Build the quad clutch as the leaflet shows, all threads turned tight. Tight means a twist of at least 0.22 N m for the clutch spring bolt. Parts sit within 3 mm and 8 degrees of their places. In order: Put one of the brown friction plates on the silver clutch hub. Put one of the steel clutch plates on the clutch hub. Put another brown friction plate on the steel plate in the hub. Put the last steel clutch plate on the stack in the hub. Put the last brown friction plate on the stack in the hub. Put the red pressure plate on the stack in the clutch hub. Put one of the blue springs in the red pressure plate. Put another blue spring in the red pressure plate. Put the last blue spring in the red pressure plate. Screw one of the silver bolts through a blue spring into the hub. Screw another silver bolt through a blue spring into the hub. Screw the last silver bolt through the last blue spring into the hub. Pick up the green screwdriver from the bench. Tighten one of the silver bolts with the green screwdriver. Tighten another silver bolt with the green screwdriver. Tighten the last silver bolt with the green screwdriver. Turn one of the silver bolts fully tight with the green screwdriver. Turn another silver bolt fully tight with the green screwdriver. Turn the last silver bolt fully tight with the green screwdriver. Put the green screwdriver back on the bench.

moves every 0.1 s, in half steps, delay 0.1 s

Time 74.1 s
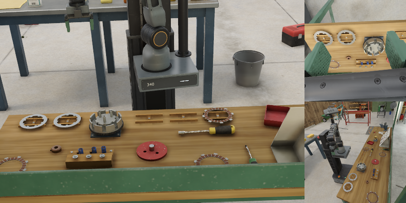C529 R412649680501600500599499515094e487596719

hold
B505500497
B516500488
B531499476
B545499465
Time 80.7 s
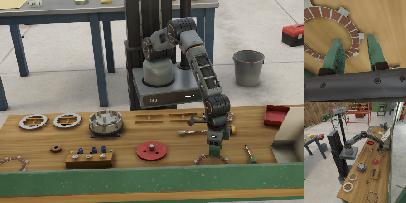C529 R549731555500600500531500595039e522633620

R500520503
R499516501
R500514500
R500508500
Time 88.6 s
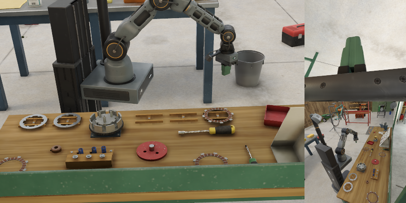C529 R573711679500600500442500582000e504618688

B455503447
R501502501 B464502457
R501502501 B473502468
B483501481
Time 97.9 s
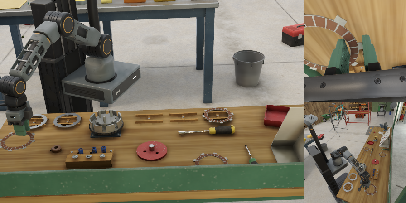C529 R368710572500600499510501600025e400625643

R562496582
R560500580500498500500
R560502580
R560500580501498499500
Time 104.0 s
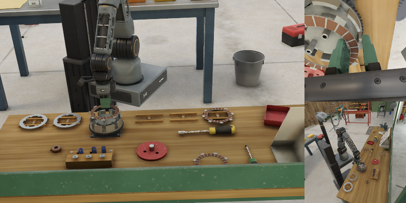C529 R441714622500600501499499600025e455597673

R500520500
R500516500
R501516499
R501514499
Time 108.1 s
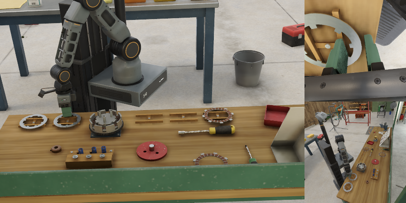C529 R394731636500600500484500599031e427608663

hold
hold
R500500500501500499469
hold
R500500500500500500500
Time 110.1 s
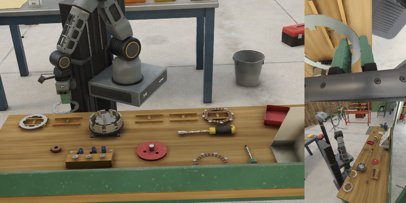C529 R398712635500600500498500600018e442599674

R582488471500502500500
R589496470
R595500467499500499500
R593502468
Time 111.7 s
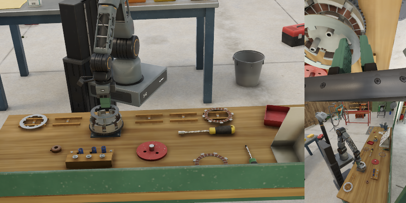C529 R441713620500600500499500600018e455598672

R500526500
R500520500
R500518500499500499500
R500516500501500499510
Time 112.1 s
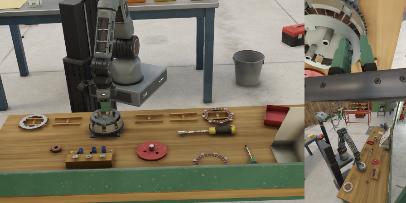C529 R441719620500600500499500600018e453599667

R500510500500500500506
hold
hold
hold
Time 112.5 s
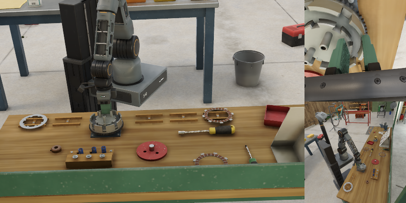C529 R441720620500600500499500600024e453599666

hold
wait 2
R500482500
R501464499
R508454500
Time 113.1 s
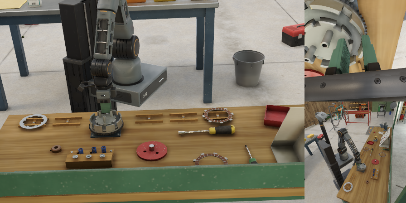C529 R441716620500600500499500600024e454598670

R520458504500500500515
R541474506
R562492508
R584500512501498499500
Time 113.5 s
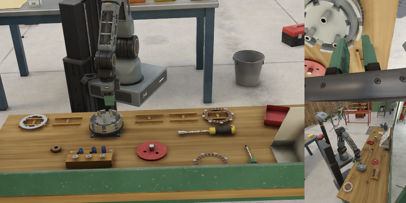C529 R447710621500600500499500600025e457597676

R600500514
R607500516
R611502517
R613502516
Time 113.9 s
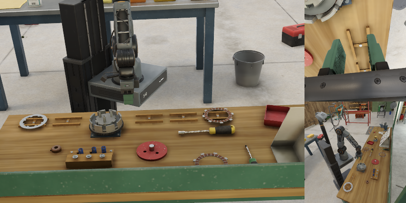C529 R471710625500600500498500600039e461596679

R613500516500498497500
R614500515
R613500516
R613500516
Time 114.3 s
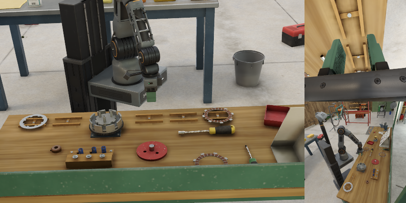C529 R495710628500600500498500600039e467597677

R611500517501498499500
R611500517
R611500514
R613502516
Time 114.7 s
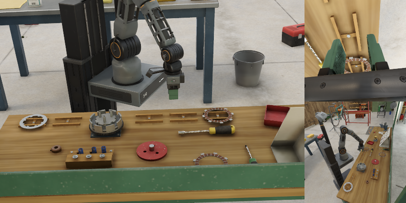C529 R518710632499600500497500600039e476599673

R613502516499498499500
R613500516
R611502514501498499500
R610514513501498499500
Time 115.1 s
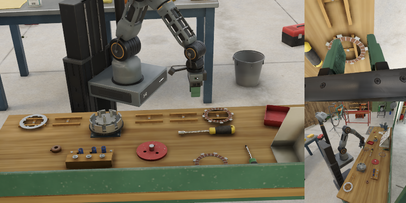C529 R542710635499600500495500600039e489604670

R601530513500496497500
R577550510500494497500
R548564505500494500500
R523560501500496500500
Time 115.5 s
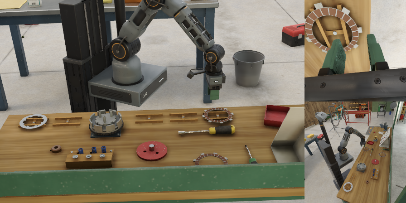C529 R558720637499600500492500600039e503613667

R508542500
R501522501500498497500
hold
hold
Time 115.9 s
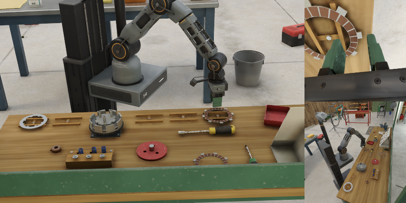C529 R559726638500600500490500600039e506616666

hold
R499512499
R497522497501500501500
R497524497
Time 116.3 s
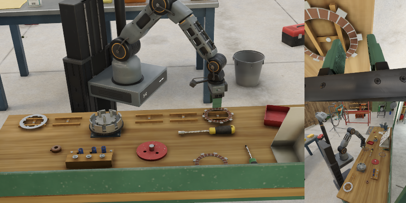C529 R559727637500600500490500600039e506616665

R499518499
R499516501
R500514500
R500508500
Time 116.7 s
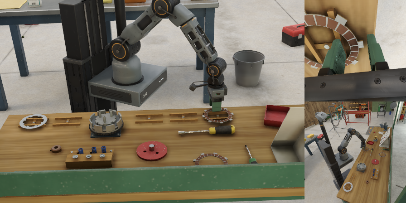C529 R559732637500600501490499600039e508619664

hold
hold
R500500500500500500461
hold
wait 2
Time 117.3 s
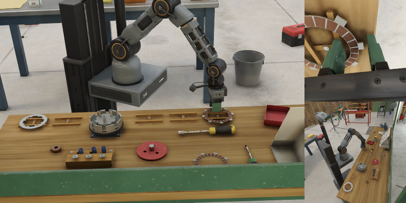C529 R559732637500600500490500600037e508619664

hold
hold
hold
hold
R500484500500502500500
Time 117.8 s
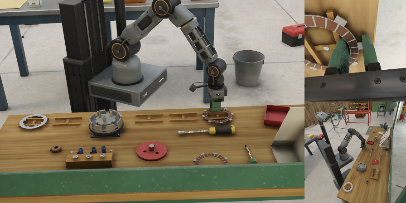C529 R559732637500600500490500600025e508619664

R497464500500504500500
R492440500500506500500
R482426498500508500500
R459422494500508500500
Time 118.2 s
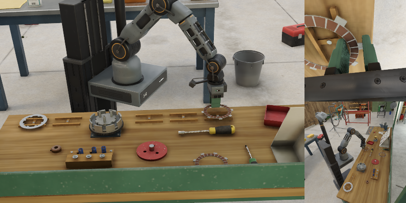C529 R557723637500600500494500600025e502612667

R434432490500508500500
R416454488500506500500
R401476488
R397492486
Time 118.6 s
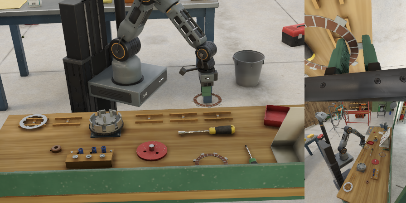C529 R543710635501600500499500600025e487603671

R394498486499500501500
R394500486
R394500486
R393502484
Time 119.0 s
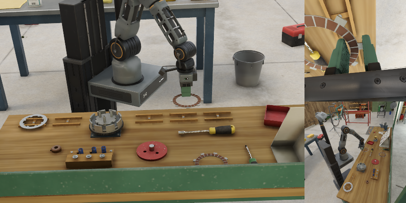C529 R523709633501600500499500600025e478600673

R394502486
R394502486
R393500484
R393500484
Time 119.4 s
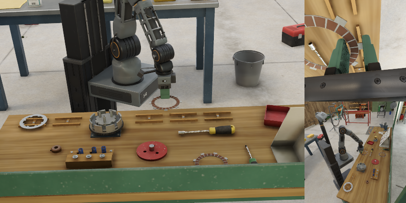C529 R498709629501600500499500600025e466597678

R396500484
R394502486
R392502486
R394500486
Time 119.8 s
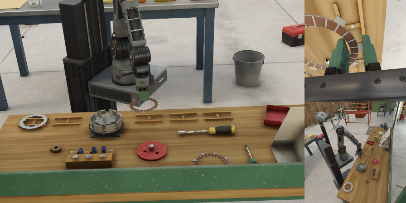C529 R475710626501600500499500600025e461596681

R393500484
R397500486
R401500488
R416500488
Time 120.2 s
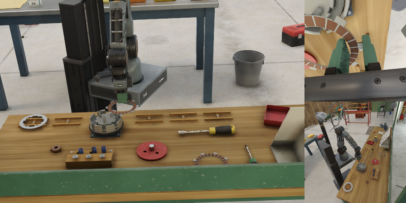C529 R454709623502600500499500600025e458596679

R434504490
R458512493
R478520496501500501500
R492514497
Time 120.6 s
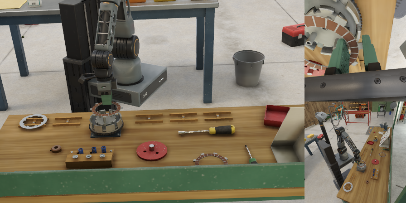C529 R441711622501600500499500600025e455597675

hold
hold
R500500500
R500502500
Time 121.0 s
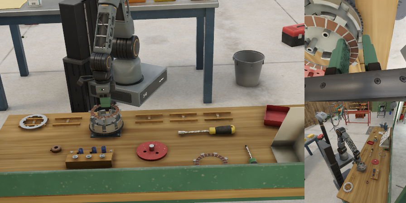C529 R441712622501600501499499600025e455597674

R500512500
R500524500
R500526500
R500520500
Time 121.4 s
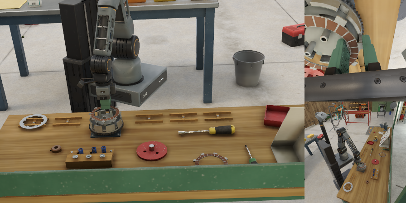C529 R441716622501600501499499600025e454598670

R500516500
R500516500
R500516500
R500512500500500500510
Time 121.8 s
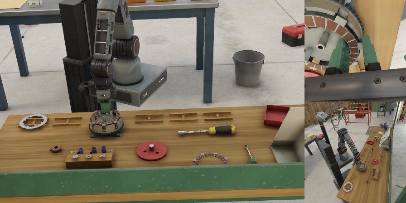C529 R441720622501600501499499600025e453599667

R500508500500500500506
hold
hold
hold
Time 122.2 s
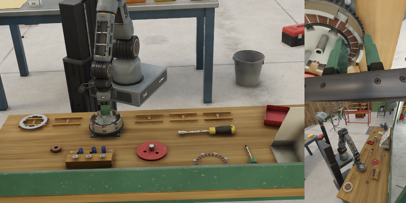C529 R441721622501600501499499600031e453600666

hold
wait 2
R500482500
R500462500
R496452501
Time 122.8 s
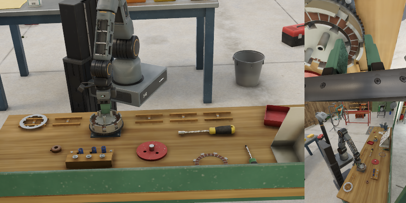C529 R441717622501600501499499600031e454598669

R487454504500502500500
R467468506500504500500
R446486509500506500500
R423498514500508500500
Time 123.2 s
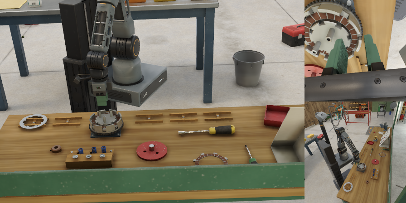C529 R436710622501600500501500600031e455597675

R407500517501508501500
R397500518500508503500
R393500520500510503500
R392500521501510501500
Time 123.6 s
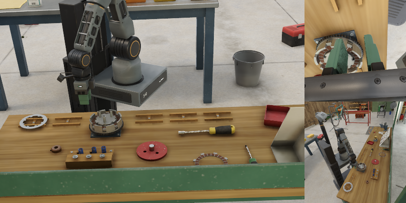C529 R413710626501600500508500600031e447598673

R390500520501510501500
R390502520499512501500
R390502520499512501500
R390500520501510501500
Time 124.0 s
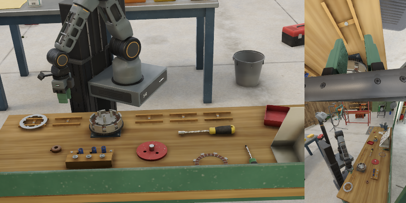C529 R390710631501600500517500599031e436601671

R392502518501510501500
R397514518500512503500
R403530519500512503500
R427552513500512500500
